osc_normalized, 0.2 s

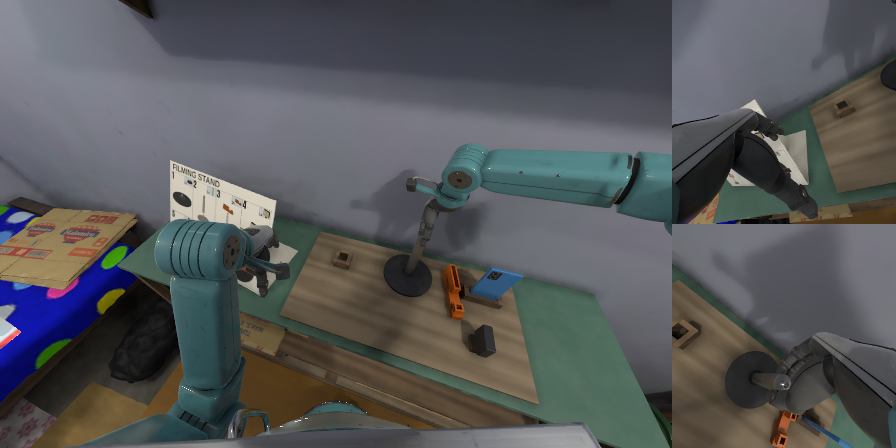R 491 -245 192, -38 17 -91, 83 -37 -42, 24, tips 15 27 124, 21 67 125, 4 64 125. L 391 131 236, 0 0 -100, -100 1 0, 96, tips 15 12 123, 21 -106 124, 4 -106 125. Base. Camera 123 -3 641, 69 -2 -73, -3 -100 0

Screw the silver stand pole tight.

[-0.001, -0.003, 0.004, 0.002, 0.007, -0.662, 0.81, 0.000, 0.000, 0.000, 0.000, 0.000, 0.000, 0.000, 0.000, 0.000, 0.000, 0.000, 0.000, 0.000, 0.000, 0.000, -1.00, 0.000, 0.000, 0.000, 0.000, 0.000, 0.000, 0.000, 0.000, 0.000, 0.000, 0.000, 0.000]
